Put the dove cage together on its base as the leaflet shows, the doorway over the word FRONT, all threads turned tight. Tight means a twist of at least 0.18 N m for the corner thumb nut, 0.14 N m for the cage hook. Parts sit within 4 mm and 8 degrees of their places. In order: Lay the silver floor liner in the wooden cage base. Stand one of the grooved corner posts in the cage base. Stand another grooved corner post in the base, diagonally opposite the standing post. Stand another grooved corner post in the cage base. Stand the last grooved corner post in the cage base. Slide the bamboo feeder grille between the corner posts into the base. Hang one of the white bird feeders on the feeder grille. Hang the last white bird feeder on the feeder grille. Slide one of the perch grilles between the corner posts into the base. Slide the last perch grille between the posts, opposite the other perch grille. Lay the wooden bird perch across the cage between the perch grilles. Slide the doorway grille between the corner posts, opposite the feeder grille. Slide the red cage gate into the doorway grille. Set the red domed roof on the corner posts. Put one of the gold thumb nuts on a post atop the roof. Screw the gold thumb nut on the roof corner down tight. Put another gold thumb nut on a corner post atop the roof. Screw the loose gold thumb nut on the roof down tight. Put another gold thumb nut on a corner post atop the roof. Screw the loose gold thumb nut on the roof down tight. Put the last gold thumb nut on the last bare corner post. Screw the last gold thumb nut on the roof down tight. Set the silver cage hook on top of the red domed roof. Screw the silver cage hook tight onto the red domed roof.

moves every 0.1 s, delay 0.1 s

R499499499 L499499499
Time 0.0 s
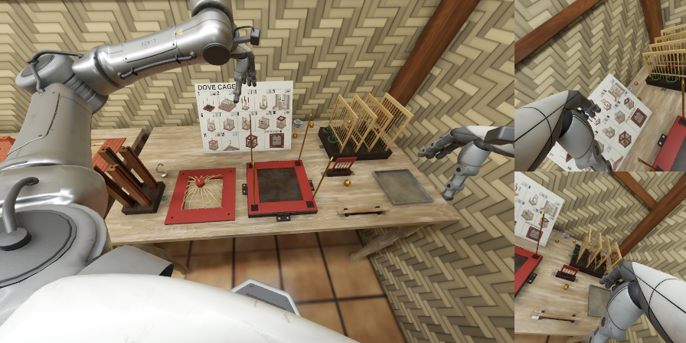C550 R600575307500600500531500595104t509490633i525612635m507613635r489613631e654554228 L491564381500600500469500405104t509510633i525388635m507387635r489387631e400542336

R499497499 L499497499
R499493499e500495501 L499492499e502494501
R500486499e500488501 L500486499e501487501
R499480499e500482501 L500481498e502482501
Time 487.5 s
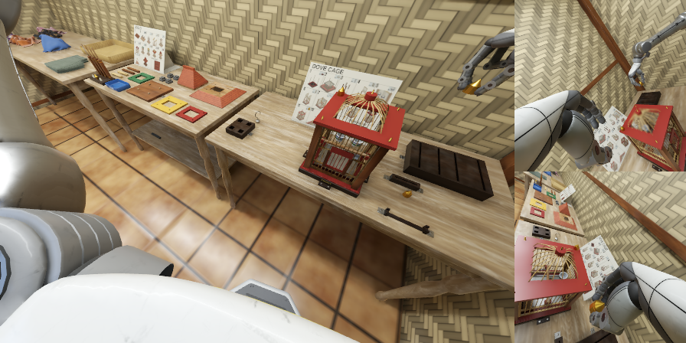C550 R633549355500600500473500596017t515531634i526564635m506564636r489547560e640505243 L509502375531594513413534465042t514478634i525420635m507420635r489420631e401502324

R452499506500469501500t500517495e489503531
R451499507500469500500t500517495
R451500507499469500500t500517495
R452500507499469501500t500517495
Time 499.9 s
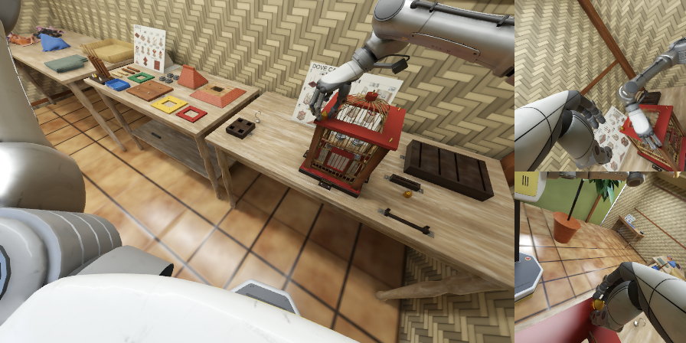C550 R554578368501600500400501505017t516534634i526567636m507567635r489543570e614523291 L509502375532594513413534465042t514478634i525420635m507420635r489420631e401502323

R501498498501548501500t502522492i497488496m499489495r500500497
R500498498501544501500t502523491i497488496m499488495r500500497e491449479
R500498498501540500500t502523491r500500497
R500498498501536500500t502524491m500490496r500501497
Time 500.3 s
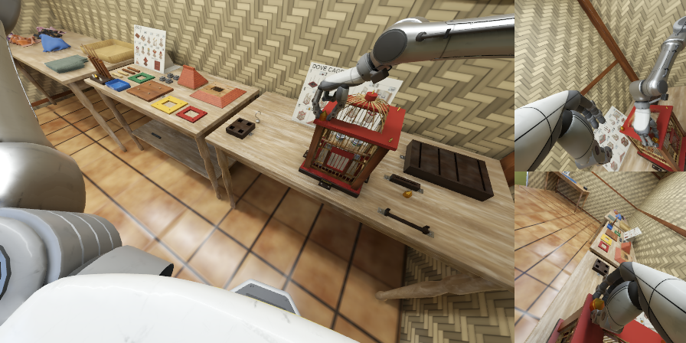C550 R554578368500600499427501569016t516535634i526567635m506566635r489543566e617504280 L509502375532594513413534465042t514478634i525420635m507420635r489420631e401502324

R499498498501533500500t502523492r500501497e470463495
R500498498501534500500t502523492r500501497e487488501
R500498498501537499500t502522492r500501498
R500498498501542499500t502521492r500501498
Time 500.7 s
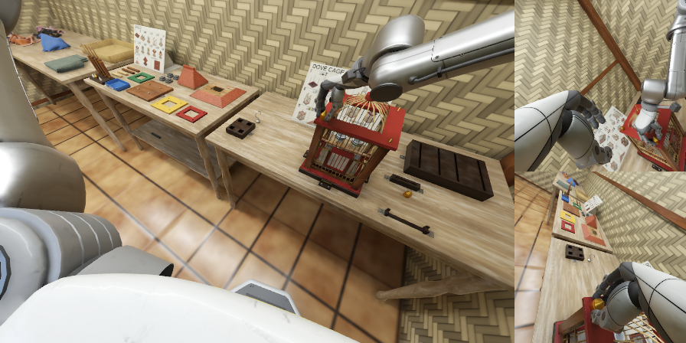C550 R554578368500600499472501596016t516535634i526567635m506566635r489545562e607489276 L509502375532594513413534465042t514478634i525420635m507420635r489420631e402502323

R499498499500547500500t501521493m500491496r500501499e469493516
R499498499500550500500t501521493r500501499
R499498499500549499500t501521492e451492520
R500498499500543499500t501521492
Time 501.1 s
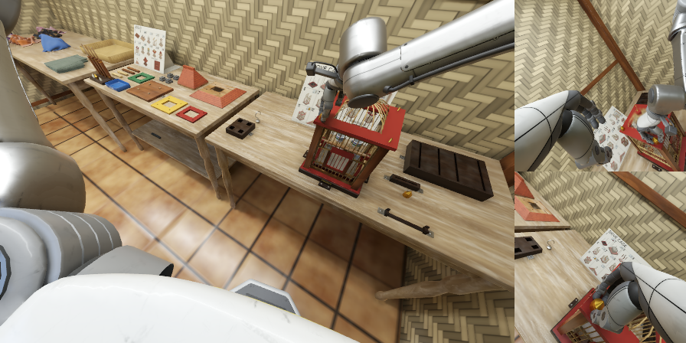C550 R554578368500600499539501592016t516535634i526567635m506566635r489546560e596487282 L509502375531594513413534465042t514478634i525420635m507420635r489420631e402502323

R500498499500535499500t501521492i498489496
R500498499500521499500t501521492
Rt501522492i498488496
Rt501522492
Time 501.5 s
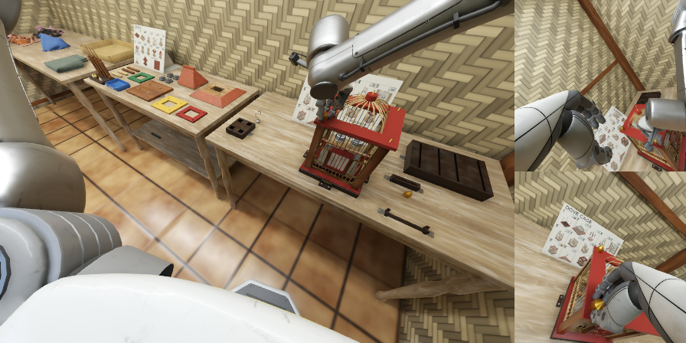C550 R554578368500600500579500561016t516534634i526567635m506566635r489546560e582486287 L509502375532594513413534465042t514478634i525420635m507420635r489420631e402502323

R500498499500500500500t501523492i497488496
Rt501516495i498492497m501494497
R500498499500499500500t500506498i499497499m500497499
R500498499500498500500t500499500i501500500m499500500
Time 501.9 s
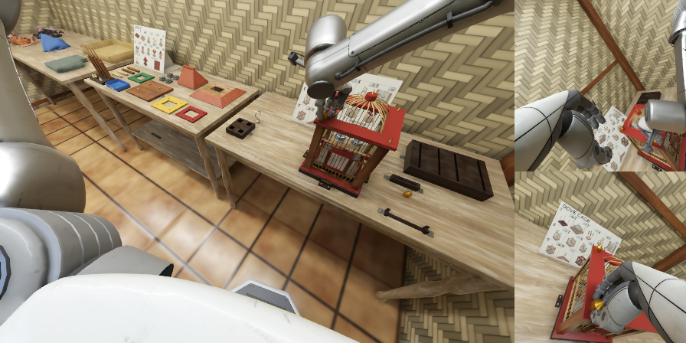C550 R554578368501600500580500560016t516534634i526567635m506566635r489546560e581486288 L509502375532594513413534465042t514478634i525420635m507420635r489420631e402502323

R501498499500497500500m499500500
R501498498500494500500i500501500m500501500
R500497498500489501500t500500499e509499496
R501496498500482501500t500498500i500503500m501503500
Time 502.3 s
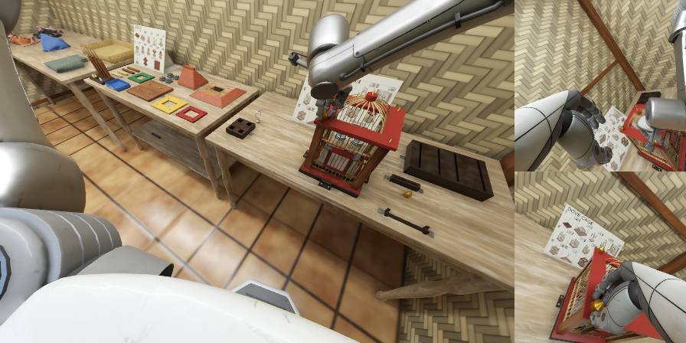C550 R554578368501600500575500566020t516532634i527568635m505568636r489546560e583485287 L509502375532594513413534465042t514478634i525420635m507420635r489420631e402502323

R501495498500470500500t499495500i500505500m501506499r500499503
R501496498500458500500t499495500i499504500m501506499r500499506e541507485
R502497498500452501500t500497500m501503500r500499506e545511484
R502499498500451501500i499501500r500499506
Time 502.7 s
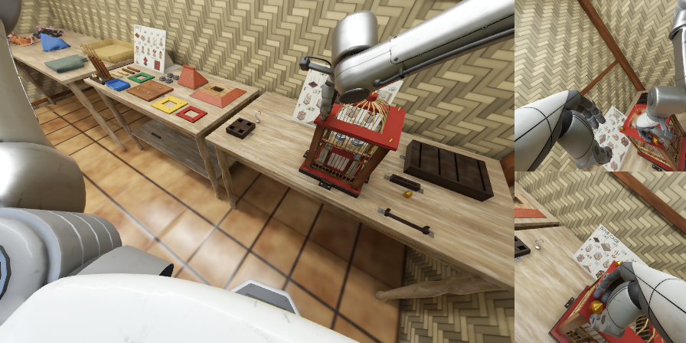C550 R554576368502600499533500594030t515528634i526573635m506574635r489545565e594485282 L509502375532594513413534465042t514478634i525420635m507420635r489420631e402502323

R502499498500454501500r500499505e532513489
R502500498500457502500r500499504
R501499499500462502500
R501499500500466501500
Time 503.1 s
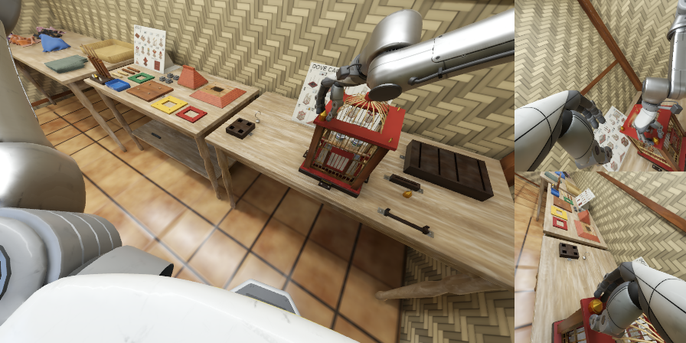C550 R554576368501600500467501594030t515527634i526574635m507574635r489544571e608490276 L509502375532594513413534465042t514478634i525420635m507420635r489420631e401502323

R501499500500467501500
R501500499500466501500
R501500498500461501500
R501499498499455500500e506554525
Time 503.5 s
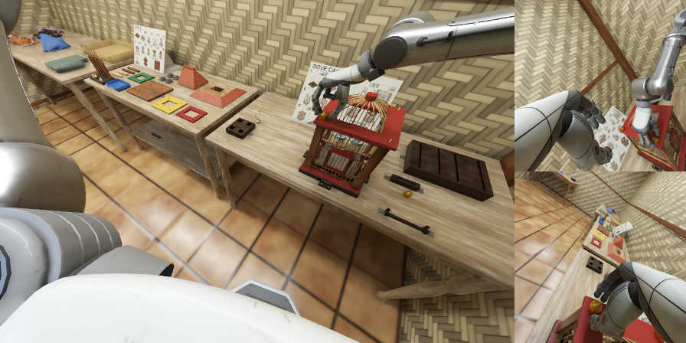C550 R554576368501600501425500566030t515527634i525574635m507574635r489544571e617502278 L509502375532594513413534465042t514478634i525420635m507420635r489420631e401502324

R500500498499452500500
R499501499499451501500e476540536
R499503499498456501500
R499504498498463500500
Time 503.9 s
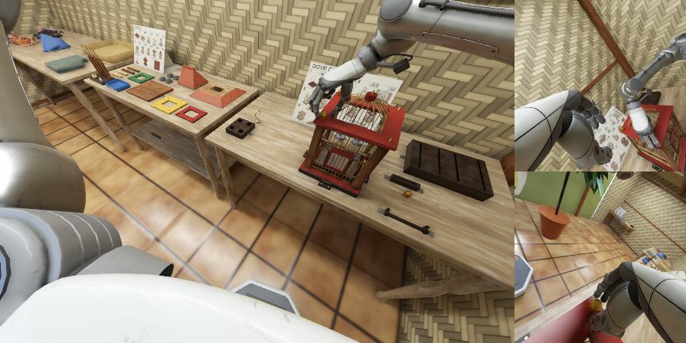C550 R554576369500600502400500501030t515527634i525574635m507574635r489544571e615521289 L509502375531594513413534465042t514478634i525420635m507420635r489420631e401502323

R500504498499476499500
R500502498499490499500
R500500497
hold
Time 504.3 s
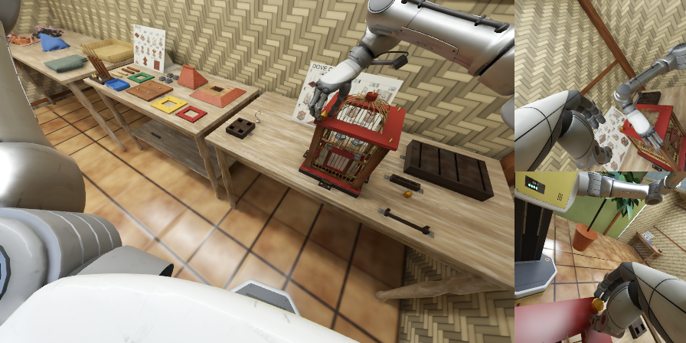C550 R554577368499600501404499472030t515527634i525574635m507574635r489544571e607528297 L509502374532594513413534465042t514478634i525420635m507420635r489420631e402502323

Rt500499500
R501499499500501500500t500503500i500496500m500496500
Rt501506501i500492500m500492500
R501499498500503500500t501509501i500495500m500495500
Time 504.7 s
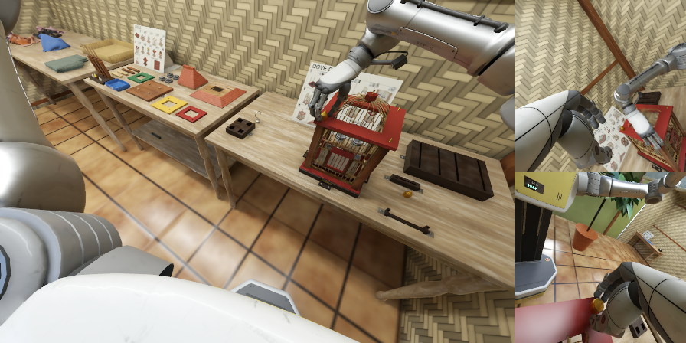C550 R554577368500600500404500473027t515529634i526571635m507572635r489544571e606528297 L509502375532594513413534465042t514478634i525420635m507420635r489420631e401502323

R500499498500505500500t501504500i500495500m500495500
R501500498500510500500i500498499m500498499e506496495
R501500498500516500500t501513496i499492498m499492497r500500498
R501499498501528500500t502525491i498488496m499488495r500500497
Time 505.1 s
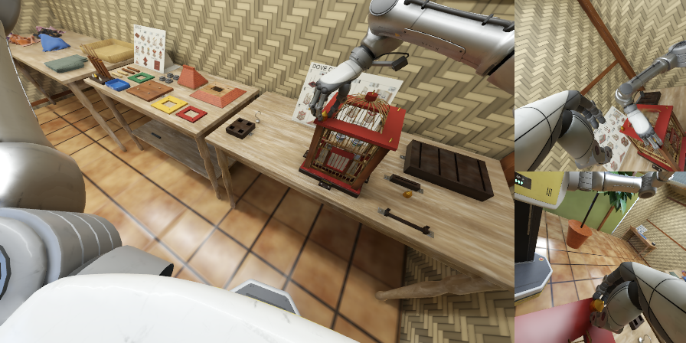C550 R554578368500600500401500484020t515532635i526568635m507568636r489544571e608527295 L509502375532594513413534465042t514478634i525420635m507420635r489420631e402502323

R501499498501541500500t503528489i497486495m499486494r500500497e527480474
R501499497501547500500t503528489i497486495m499486494r500500497
R501498497501549500500t503527490r500500497e510457472
R500498498501546501500t502526490i498485495r500500497
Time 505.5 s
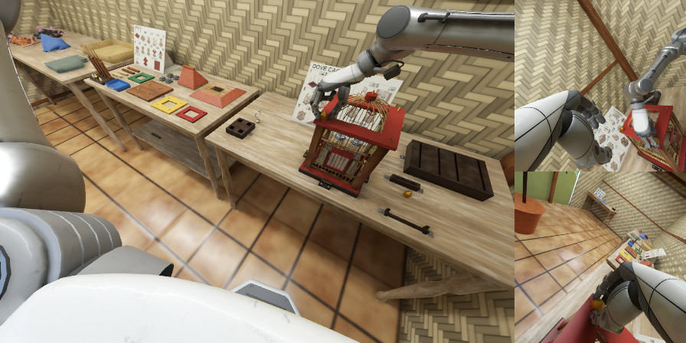C550 R554578368501600500410501543017t516534634i525567635m506567635r489544567e618517285 L509502375532594513413534465042t514478634i525420635m507420635r489420631e401502323

R500498498501541501500t502526490m500487494r500500497e481446484
R500498498501536500500t502525491i498487496m500488495r500501497
R500498498501533500500t502524491m500489495r500501497
R500499497501534500500t501523492i498488496e479479498
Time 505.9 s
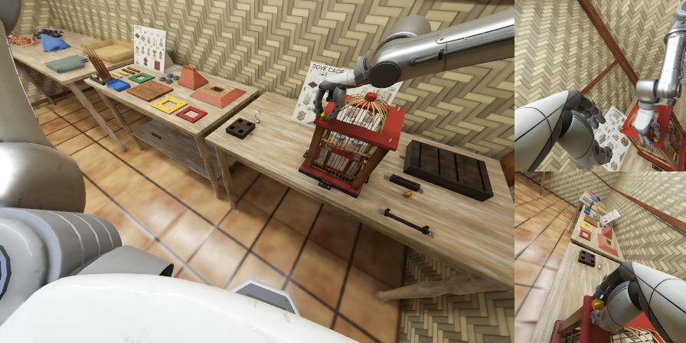C550 R554578368500600499450501586017t516534634i526567635m506566635r489544563e611495277 L509502375532594513413534465042t514478634i525420635m507420635r489420631e401502323

R500499497501537500500t501522492r500501498
R500499498501541500500t501521493
R499499498500545499500t501521493m500489496r499502499
R499498498500548499500t501521493
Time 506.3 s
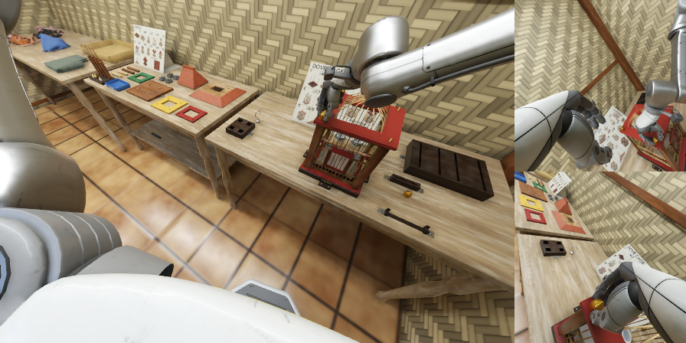C550 R554578368500600500506500600017t516534634i526567636m506567635r489546561e604488277 L509502375531594513413534465042t514478634i525420635m507420635r489420631e401502323

R499498499500549499500t501521493e454491519
R499498499500545499500t501521493i498489496
R499498498500538499500t501521493m500490496
R500498498500527499500t501521493i498490497
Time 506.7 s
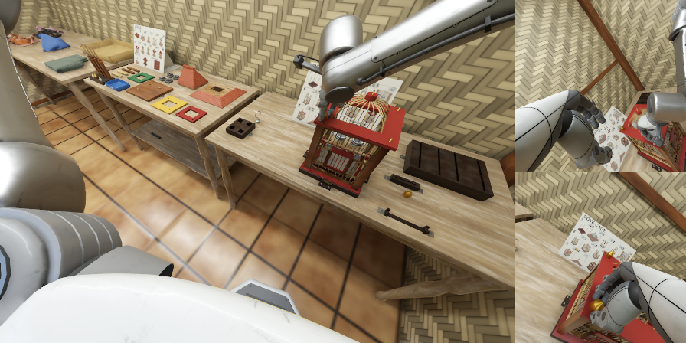C550 R554578368499600500568501573017t516533634i526566635m507567636r488547560e588485284 L509502375532594513413534465042t514478634i525420635m507420635r489420631e402502323

Rt501520493
R500498498500503499500t501521493
Rt501520493
Rt501520493
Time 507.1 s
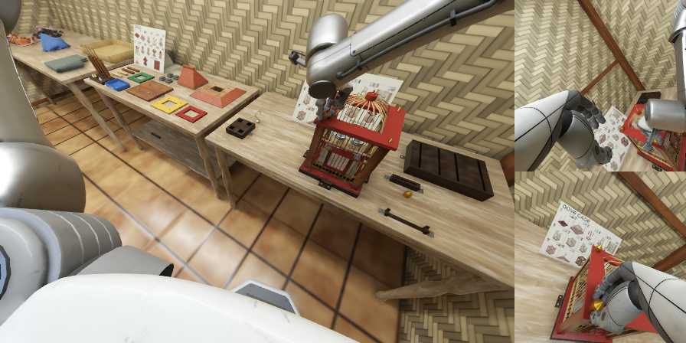C550 R554578368500600500580500560017t516533634i526567636m507567636r488547560e581485287 L509502375532594513413534465042t514478634i525420635m507420635r489420631e402502323

Rt501520493
Rt501520493
R500498499t501520493
Rt501520493
Rt501521493
Rt501521493m499490495
Rt501521493
Rt500516495i498492497m499492496
R500497499500499500500t500505499i499497499m500497499e497500501
R500497499500498500500t500499500i500501500m501500500
R500498499500497500500m501501500
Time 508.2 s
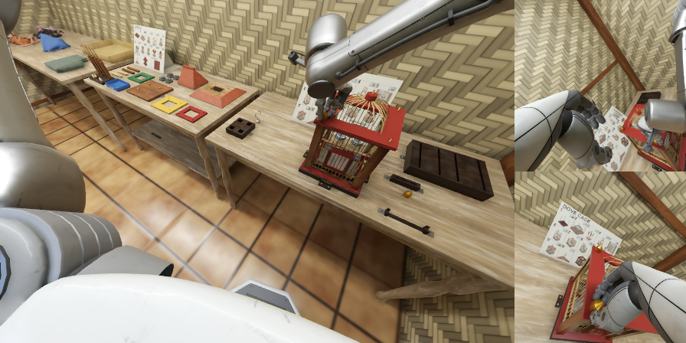C550 R554577368501600500579500561019t515532634i526567636m507567636r488547560e580484287 L509502375532594513413534465042t514478634i525420635m507420635r489420631e402502323

R500498498500494500500i500501500
R501498498500488500500t500499500i500501500m500501500
R501496498500481501500t500497500i500503500m500502500
R502495498500469501500t499494500i500505500m499506500r500499503e531502488
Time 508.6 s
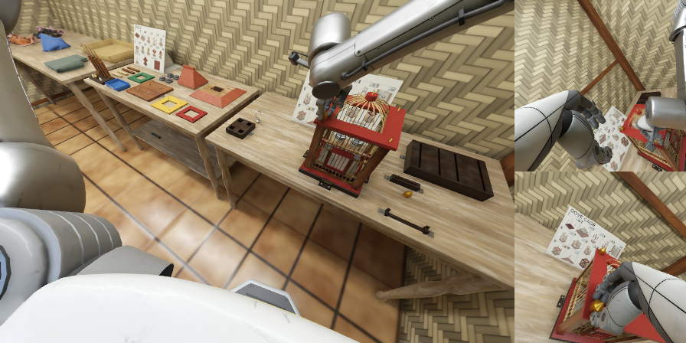C550 R554577368501600500572500569022t515531634i526569636m508569636r488547560e583484286 L509502375532594513413534465042t514478634i525420635m507420635r489420631e402502323

R502496498500457501500t499497500m499505499r501497507e541506485
R502497497500452501500m499502500r501497507e546511484
R502499497500452501500t500501500r500498506
R502500499500455501500m500499500r500500504e530513490
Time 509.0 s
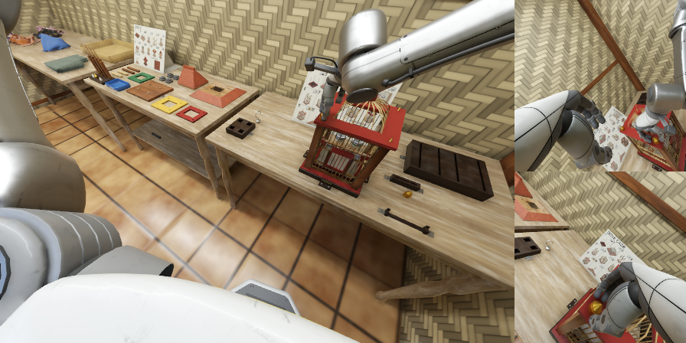C550 R554575368501600499523500597031t515527634i526574636m507575635r489544566e599486279 L509502375532594513413534465042t514478634i525420635m507420635r489420631e402502324

R501500499500459501500r500500503
R501498499501463501500
R501498499501467501500
R501500499500468501500
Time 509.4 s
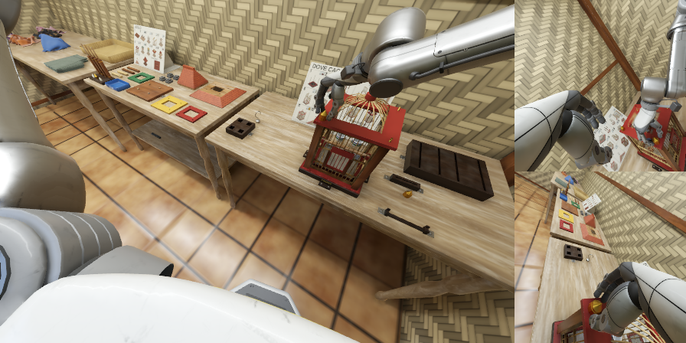C550 R554575368502600500461501592030t515528634i526574636m507574635r489544571e608490276 L509502375532594513413534465042t514478634i525420635m507420635r489420631e402502323

R502500499499466501500
R502500499499460501500
R501500499499455501500e507555525
R500501498499452500500
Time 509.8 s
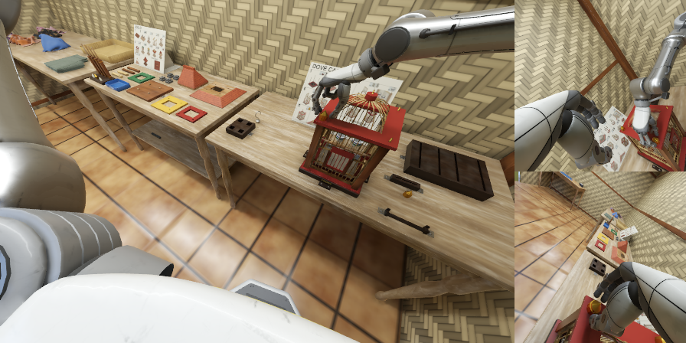C550 R554575369501600501419500559030t515528634i526574636m507574635r489544571e618508280 L509502375532594513413534465042t514478634i525420635m507420635r489420631e401502324

R499501498499451500500
R499503498498456500500e468531534
R499505498498464500500
R499504498499477500500
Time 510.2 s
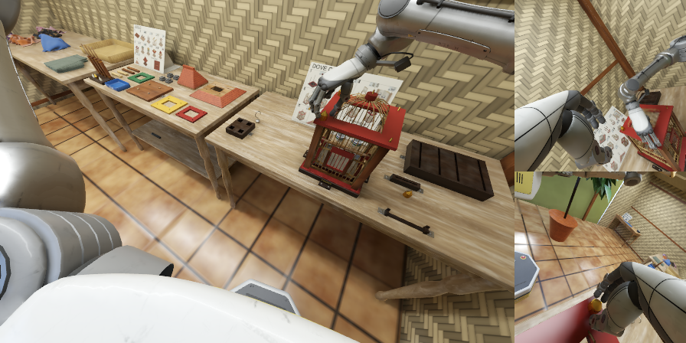C550 R554576368500600502400500493030t515528634i526574636m507574635r489544571e612524292 L509502375531594513413534465042t514478634i525420635m507420635r489420631e401502323

R500501498499490500500
hold
hold
R500500498
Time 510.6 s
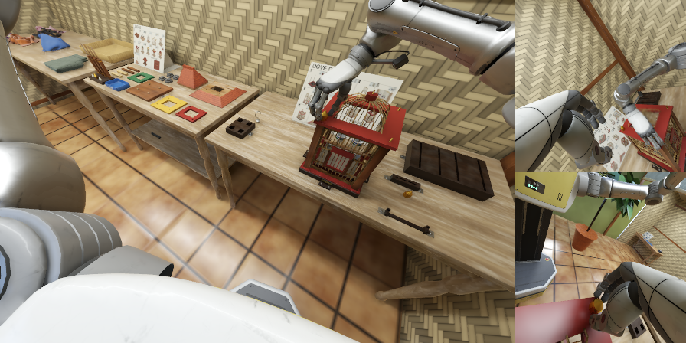C550 R554577368499600501404499472030t515528634i526574636m507574635r489544571e606527297 L509502374532594513413534465042t514478634i525420635m507420635r489420631e401502323

hold
hold
R501501498
hold
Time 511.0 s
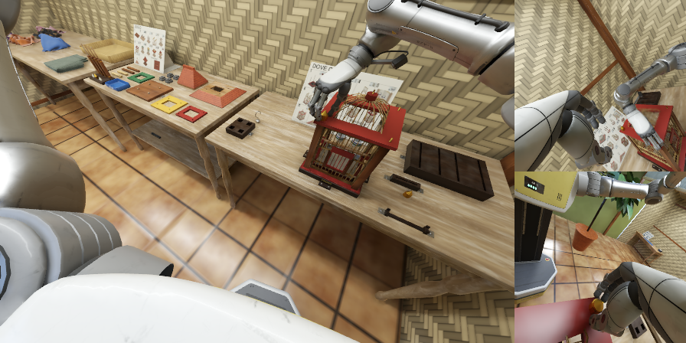C550 R554577368499600501404500472030t515528634i526574636m507574635r489544571e606527297 L509502375532594513413534465042t514478634i525420635m507420635r489420631e402502323

hold
hold
R500499499500501500500t500503500i500496500m500497500
R500499499500502500500t501505500i500494500m500495500
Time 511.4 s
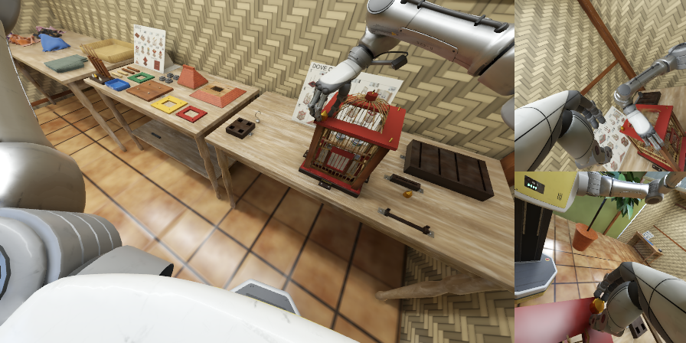C550 R554578368500600500404500473030t515528634i526574636m507574635r489544571e606528297 L509502375532594513413534465042t514478634i525420635m507420635r489420631e401502323

R500499498500504500500t501505500i500494500m500495500
R501499498500506500500t501505500i500493500m500495500
R501499498500511500500t500500499i500499500m500495500e507495494
R501499498500519500500t501509497i499494498m500496498r500500499
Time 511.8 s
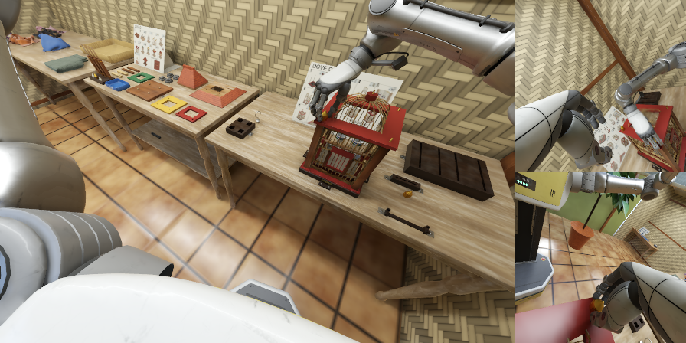C550 R554578368500600500402500480019t515532635i526568637m507567636r489544571e608527296 L509502375532594513413534465042t514478634i525420635m507420635r489420631e402502323

R501499498500532500500t502520493i498489496m500493496r500500497
R502499498501543500500t503528490i497485494m499489494e526475472
R501498497501548500500t503529489i497485494m499489495r500500497
R500498497501548500500t503528489i497484494r500500497e506455474
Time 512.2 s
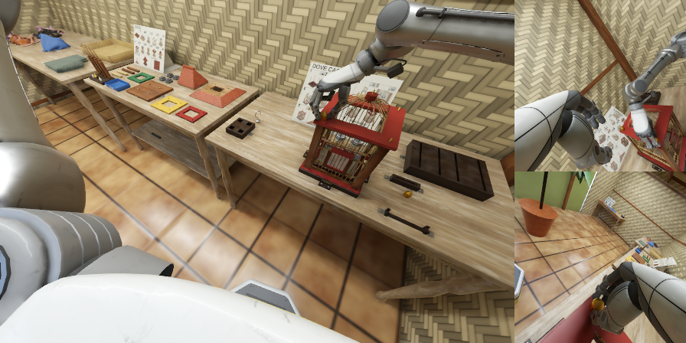C550 R554578368501600500405501532016t516535633i526568636m506566634r489544568e616520287 L509502375532594513413534465042t514478634i525420635m507420635r489420631e401502323

R499498497501544501500t503527489i497483494r500500497
R499498497502539501500t502527489r500500497e476445485
R499498498501535500500t502526490i497484494r500501497
R499498497501533500500t502525491m500491496r500501497e470465496
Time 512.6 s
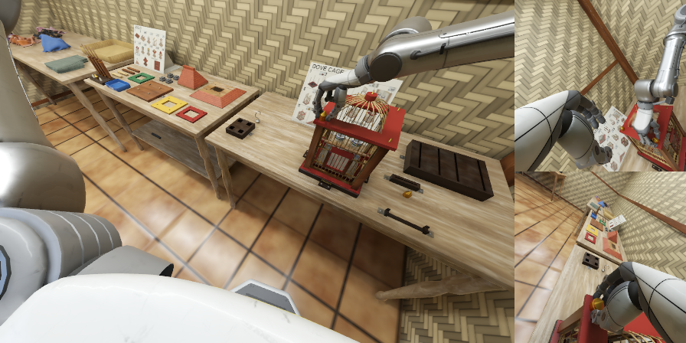C550 R554578368500600500443500582016t516535633i526568636m506565634r489544564e614498278 L509502375531594513413534465042t514478634i525420635m507420635r489420631e401502323

R499498497501535500500t502524491i498485495e486487500
R499498498501539500500t501522492m500492496r500501498
R498498498501544500500t501522492i498486495
R498498498501547499500t501521492r500501499e467492516
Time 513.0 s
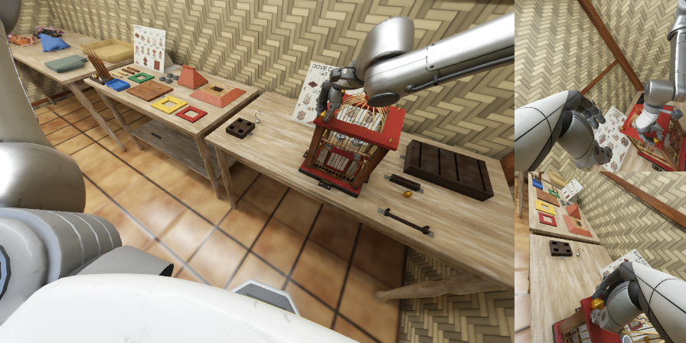C550 R554578368500600499495501600016t516535633i527568636m506566634r489545561e605489277 L509502375531594513413534465042t514478634i525420635m507420635r489420631e401502323

R498498499500549499500t501521493m500492497r500501499
R498498500500549499500t501521493e450493520
R498498500500543499500t501522492i497486495
R498498499500534499500t501523492
